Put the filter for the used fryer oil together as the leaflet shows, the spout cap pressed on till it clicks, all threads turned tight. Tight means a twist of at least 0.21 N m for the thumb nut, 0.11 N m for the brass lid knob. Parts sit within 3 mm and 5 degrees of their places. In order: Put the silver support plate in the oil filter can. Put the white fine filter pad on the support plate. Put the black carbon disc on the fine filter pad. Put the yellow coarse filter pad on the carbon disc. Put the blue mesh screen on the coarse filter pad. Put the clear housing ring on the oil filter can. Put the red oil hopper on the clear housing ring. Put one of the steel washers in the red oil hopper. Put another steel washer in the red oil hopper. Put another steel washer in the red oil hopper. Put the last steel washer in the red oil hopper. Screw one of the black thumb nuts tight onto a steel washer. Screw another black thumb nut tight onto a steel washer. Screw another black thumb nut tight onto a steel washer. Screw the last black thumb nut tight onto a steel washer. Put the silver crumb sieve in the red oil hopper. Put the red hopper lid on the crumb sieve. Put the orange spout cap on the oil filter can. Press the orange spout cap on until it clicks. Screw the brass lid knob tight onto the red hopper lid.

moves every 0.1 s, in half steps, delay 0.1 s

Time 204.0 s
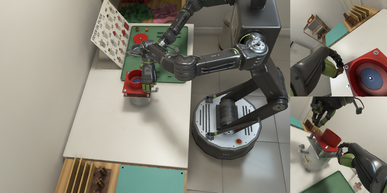C555 R472795510455582464436443449000t533578594i529610621m506540564r490538558l478538555e551757603 L476781463500600501504499600020t515471624i523436625m507435625r490457556l478458550e523710432

hold
Lm499507498
hold
R504498499
hold
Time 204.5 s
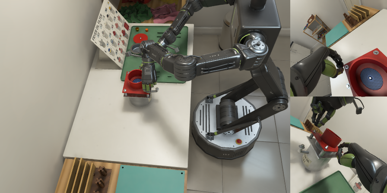C555 R472795510455582464436443449000t533578594i529610621m506540564r490538558l478538555e551757603 L476781463500600501504499600020t515470624i523436625m506435625r490457556l478458550e523710432

Lt501487496
hold
Li499506498
hold
L499504504498500501500
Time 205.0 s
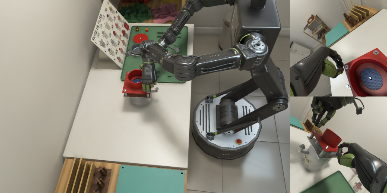C555 R472795510455582464436443449000t533578594i529610621m506540564r490538558l478538555e551757603 L476781463500600501504499600020t515471624i523436625m506435625r490457556l478458550e523710432

L496510507497500503500t501486496i499507498
L496510509497500503500
L496508507
L499508504
R504496501 L502506500500500502500
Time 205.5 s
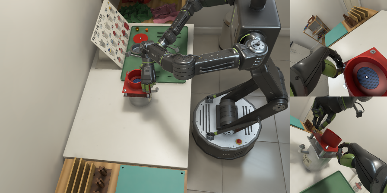C555 R472795510455582464436443449000t533578594i529610621m506540564r490538558l478538555e551757603 L474784464498600499504501600020t515470624i524436625m506435625r490457556l478458550e522712435

L502504500
L502502500
L502502500
L502502500
L502502500
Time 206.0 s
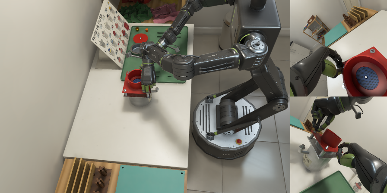C555 R472794510455582464436443449000t533578594i529610621m506540564r490538558l478538555e551757603 L474786464498600498504502600020t515470624i524436625m506435625r490457556l478458550e522713435

L504502501
R502498500 L502504499500500498500
L502506499503500495500
L502504500
hold
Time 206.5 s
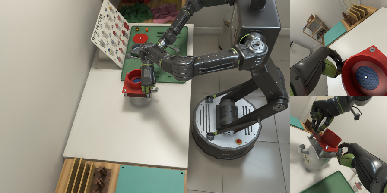C555 R472795510455582464436443449000t533578594i529610621m506540564r490538558l478538555e551757603 L474787464500600499504501600020t515470624i524436625m506435625r490457556l478458550e522714435

hold
R495508495 L502498500500540500500
R490518489 L502500500500582500500e518476451
R493520488 L502500499502598500500
R496518493 L502498499502598500500e530478433
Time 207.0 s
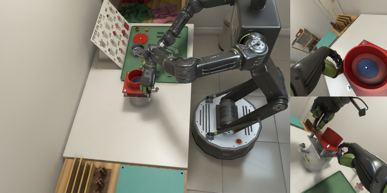C555 R470797508455582464436443449000t533578594i529610621m506540564r490538558l478538555e551758601 L474788464500600500542500591020t515471624i524436625m505435625r490457556l478458550e523712430

R497518497 L502500499500598500500
R500516502 L502500499500598498500t500489497i499505498m501505498
L504500499500598498500t500496499i500502499m500502499e545492430
R502506500i499498501 L504500499500584500500t500501500i500499500m500499500
R502504500502500500500i499498501 L502500500500512500500t500503500i500497500m499497500
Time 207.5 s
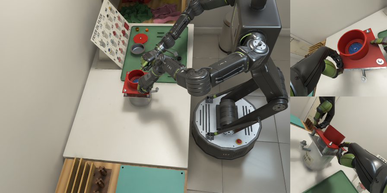C555 R470801508455582464436442449000t533578594i529613620m506540564r490538558l478538555e552761598 L475787464500600500598500521021t516471624i524435625m506434625r490457556l478458550e534707411

L500500500502436500500t499504500e469502544
Ri500497502 L500500502500400500500m500498500
L499496504498394501500
Ri500495502 L500496502500392502500i500499500r500501502l500501501e456520584
Ri499494503 L500498500500392500500t500495500i500503501m501505500r500503510l501503509
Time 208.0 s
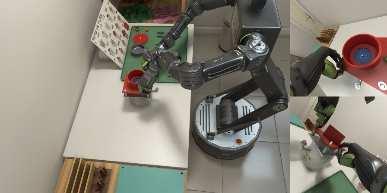C555 R470801508454581464437442449000t533578594i529614620m506540564r490538558l478538555e552762598 L474788465500600500566500575028t515475624i524433625m505432625r490457556l478458550e528709420

Ri499493503 L502498500500394500500
Ri499493503 L502498500498412500500i500504500m501505500e480524561
Ri499493503 L502498500498484500500i500502499m500502499
L502498500500562500500t502488497i499505498m499507497r500499498l500500499
Ri499493502 L502498499502600500500t503480493i498509497m499511495r500500497l500500497e523474438
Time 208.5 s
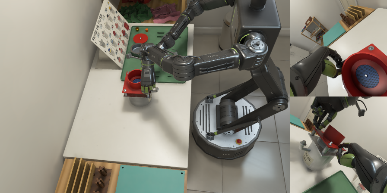C555 R470800508454581464437441449000t533578594i529612621m506540564r490538558l478538555e552762598 L474788464500600500516500599022t515472624i524435625m506434626r490460566l479461559e522714435

Ri499492502 L502498499500606500500l501500497
L502498499500604500500t500481494i499510498m500510496r500500497e535482428
L502498499500604498500t499486496i499507498m500508497l501500499
L502496499500606498500t500495499i500502499m500502499r500499500l499500500e549490423
Ri499492503 L502498499502592500500t500501500i500498500m500499500r500500502l499500501
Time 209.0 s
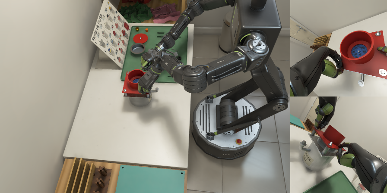C555 R470800507454581464437442449000t533578594i529611621m506540564r490538558l478538555e552762598 L475788464501600500591500541020t517471624i523436625m506436625r490460562l479461556e531708415

L502498500501518502500t500503500i500497500m500497500
L502498500500438502500e469502544
R501506504i500492503 L499498504500400500500
L497496503500394500500e452508581
Ri500491503 L500496502498394500500t499500500m500499500l500500501
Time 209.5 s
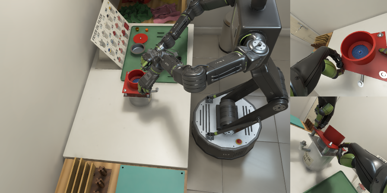C555 R470800507454581464437441449000t533578594i529611621m506540564r490538558l478538555e552762598 L474788464500600501579500561026t517474624i523433625m506433625r490460564l478461557e530709416

L502496500498394500500t498496500i500504500m501504500r500500502l501500503
Ri499491503 L502498500498392500500e470532575
L502498500498410500500t499496500i500504500m500504500
L502500500500484500500t501495499i500501500m500501499
L502500500500562500500t503484496i499506498m499507497r500500498l500500498e512482464
